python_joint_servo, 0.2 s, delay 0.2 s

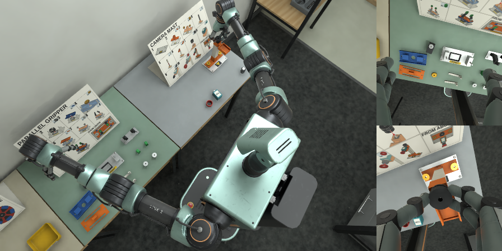R joints 38 50 52 38 -100 89, 494 -650 216, 0 0 -100, -46 -89 -1, 23, tips 0 -21 144, 12 20 146, -12 20 146. L joints 71 8 34 3 -105 83, 695 318 306, 0 0 -100, 0 -100 0, 126, tips 0 75 145, 12 -74 147, -12 -74 147. Torso joints 835. Base. Camera 156 247 1434, 16 -30 -94, -84 -54 3
right.servo_j([0.671, 0.870, 0.904, 0.660, -1.743, 1.550])
right.gripper.move(0.023)
right.move_thumb(0.000, -0.021, 0.144)
right.move_index(0.012, 0.020, 0.146)
right.move_middle(-0.012, 0.020, 0.146)
left.servo_j([1.243, 0.135, 0.585, 0.044, -1.830, 1.453])
left.gripper.move(0.126)
left.move_thumb(0.000, 0.075, 0.145)
left.move_index(0.012, -0.074, 0.147)
left.move_middle(-0.012, -0.074, 0.147)
torso.move(0.835)
base.move(0.000, 0.000, 0.000)

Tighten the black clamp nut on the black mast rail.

right.servo_j([0.679, 0.868, 0.895, 0.652, -1.742, 2.462])
right.gripper.move(0.008)
right.move_thumb(0.000, 0.006, 0.131)
right.move_index(0.012, -0.001, 0.138)
right.move_middle(-0.012, -0.002, 0.137)
left.servo_j([1.242, 0.135, 0.586, 0.044, -1.830, 1.453])
base.move(0.000, 0.000, 0.001)
